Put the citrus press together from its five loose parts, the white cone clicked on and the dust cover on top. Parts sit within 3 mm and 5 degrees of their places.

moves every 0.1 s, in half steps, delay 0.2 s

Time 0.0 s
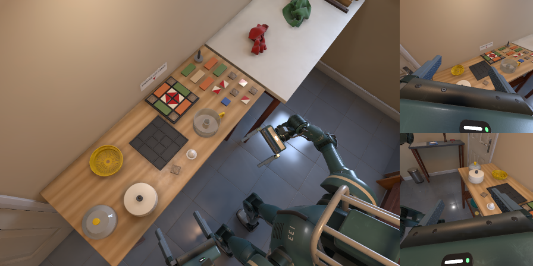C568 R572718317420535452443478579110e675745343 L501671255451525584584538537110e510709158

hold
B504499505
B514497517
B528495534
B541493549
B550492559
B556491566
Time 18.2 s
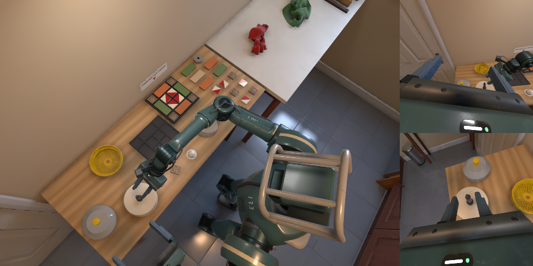C568 R463739281451569447426499567040e544706363 L473671243424525560565539566110e517709157

R507496508
hold
hold
hold
hold
hold
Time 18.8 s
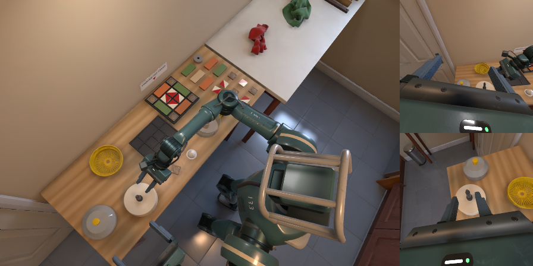C568 R467735285451569447426500567040e547704367 L473671243424525560565538566110e517709157

B500501499
B500504496
B500509492
B501514488
B501519484
B501523481
B502526478
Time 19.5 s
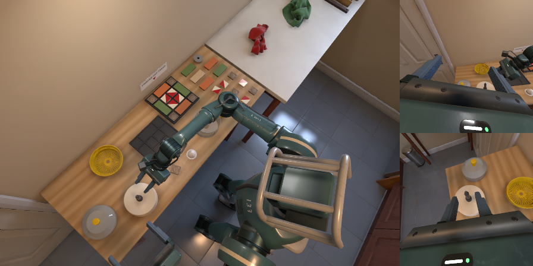C568 R466735285450569448427499569040e548704365 L470670243425525562566539564110e513709155

B503529475
B503532472
B502534470
B502535470
B503536469
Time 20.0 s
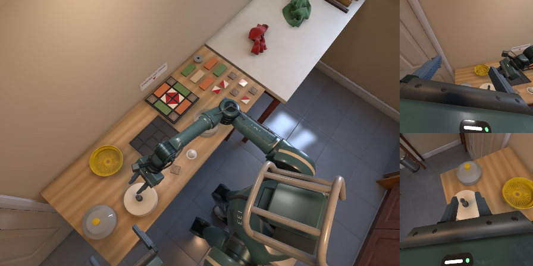C568 R458735284445569453435500576040e548704357 L459671242432525569572539557110e495709151

B503537468
B503537468
B503535470
B503533471
B502531473
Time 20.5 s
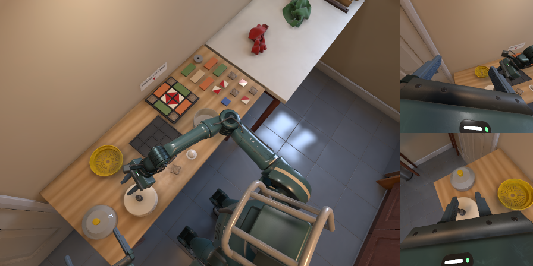C568 R450735283440569460444499583040e548704345 L445671241441525576579538548110e470709147

B502529475
B502526478
B502522481
B501517485
B501513488
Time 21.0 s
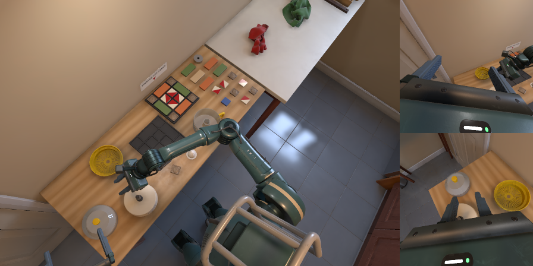C568 R443735284436569466453500588040e547704335 L434671242448525582583538541110e449709146

B500508493
B500504497
hold
hold
hold
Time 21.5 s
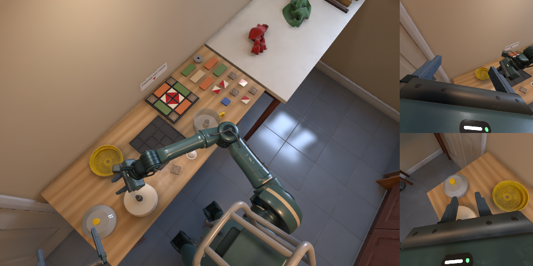C568 R441735285435569468455500589040e546704332 L431671243451525583584538538110e441709147

hold
R509502508500504500494
R524502521499508498500
R545504539500512496500
R562508552500518496500
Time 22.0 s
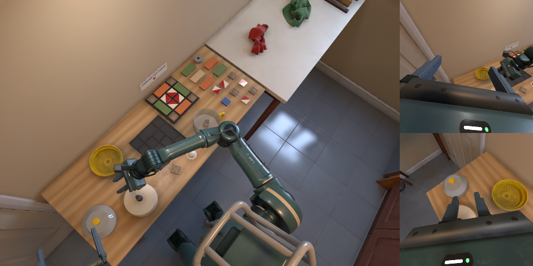C568 R443735286435569469457500590034e547704333 L431671243451525583584538538110e442709147

R574510561500520496500
R581510569500522493500
R582508570500524493500
R581510569500524493500
R583514568500524493500e589494518
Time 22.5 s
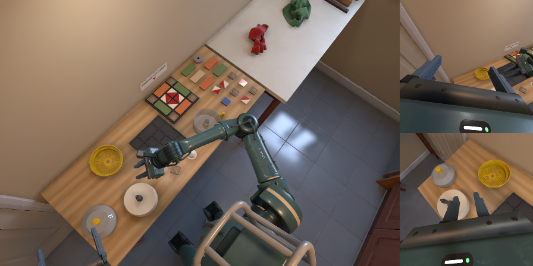C568 R461737302434573481474501597034e564703341 L431671243451525583584538538110e442709147

R583516568499524494500e590496513
R581520569499524494500e589500506
R580526567500522493500
R580528567500522493500
R580528567500524493500
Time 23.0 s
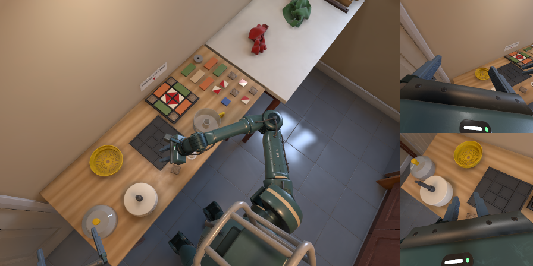C568 R484742321435576496497503600034e589702346 L431671243451525583584539538110e441710147

R580530567500524493500
R580530567501522495500
R580530567500522496500e575504478
R582532566499524494500e571500475
R579534565500524493500
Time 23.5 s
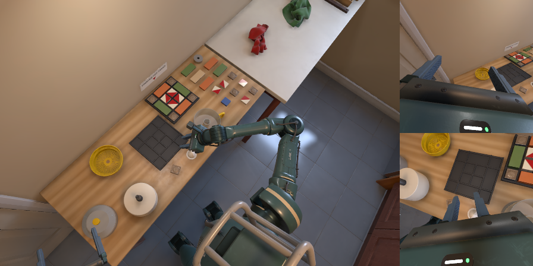C568 R506749339440579510519502598034e612705343 L431671243451525583584538538110e442709147

R575536563501522495500
R569534555500518496500
R555530544500514496500
R536520530500510496500
R519512517501506497500
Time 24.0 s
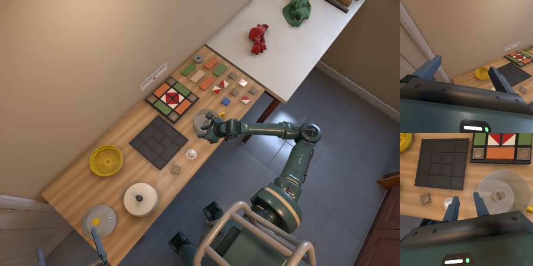C568 R527759356447582521538501592034e629707335 L431671243451525583584539538110e442709147

R508504507
R503500501500502500500
hold
hold
hold
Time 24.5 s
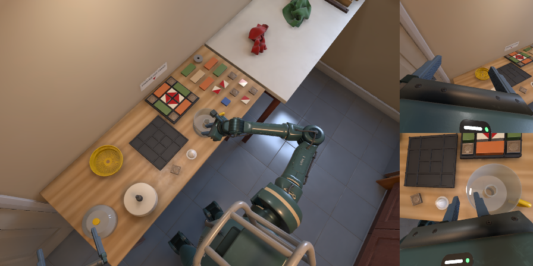C568 R531761359449583524542500591034e633707333 L431671243451525583584539538110e442709147

R496508500
R492520502
R489532504
R485540506
R482540506
R485536506
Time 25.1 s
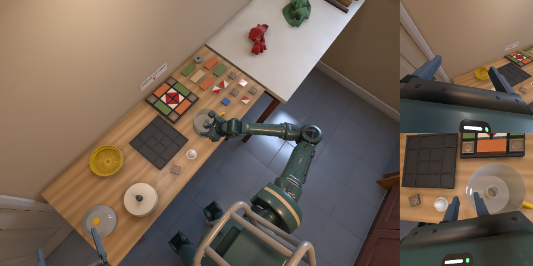C568 R530764359449583524542500591034e631708334 L431671243451525583584539538110e442709147

R490526503
R495516503
hold
hold
R500500500
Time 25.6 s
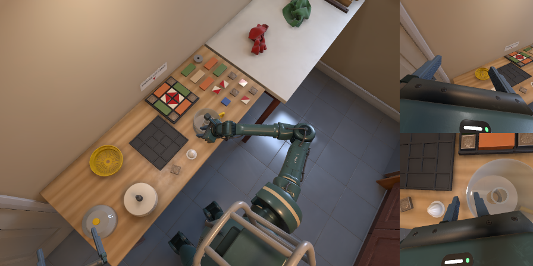C568 R526773361449583524542500591034e626711337 L431671243451525583584539538110e442709147

hold
hold
R500500500500500500466
hold
hold
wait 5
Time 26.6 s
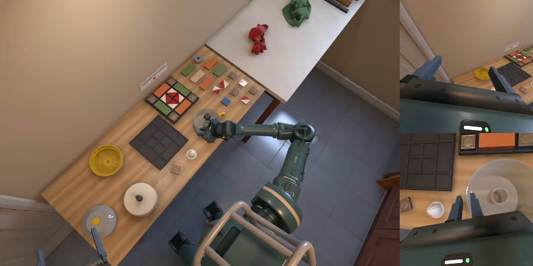C568 R526773361449583524542500591014e626711337 L431671243451525583584538538110e442709147

hold
hold
R500492500
R499480498e504488500
R493460492502498499500e501480502
R487440482502496499500e497484502
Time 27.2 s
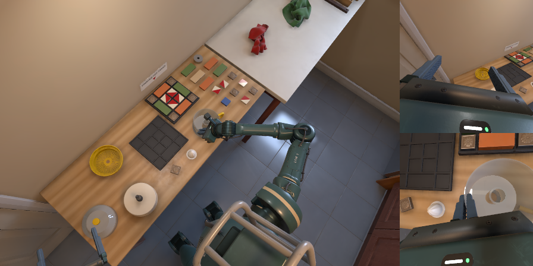C568 R526772361449583523542500591004e627711337 L431671243451525583584539538110e442709147

R477432465500496500500e490484506
R465438447500494500500
R454446432501492502500
R450454425500490500500
R448456422500490500500
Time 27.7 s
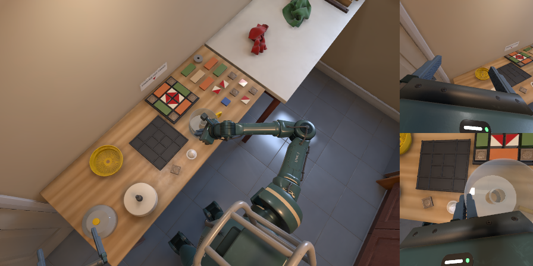C568 R519757351449583521539500592004e624706338 L431671243451525583584539538110e442709147

R447456420500490500500
R447460420500490500500e430476519
R446460418501490502500
R446460418502490499500
R447462420502490499500
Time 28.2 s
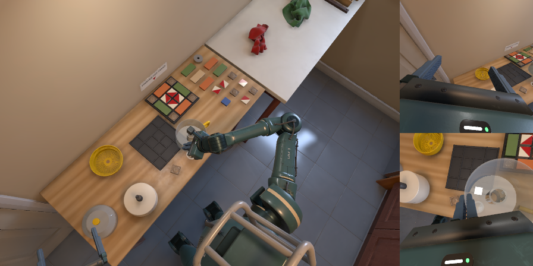C568 R505745329447583516530500595004e608702344 L431671243451525583584539538110e442709147

R444466419500490500500
R443470417498490501500
R444472415500490500500e405470488
R445472416501490502500e407468479
R446472418501490502500e411472473
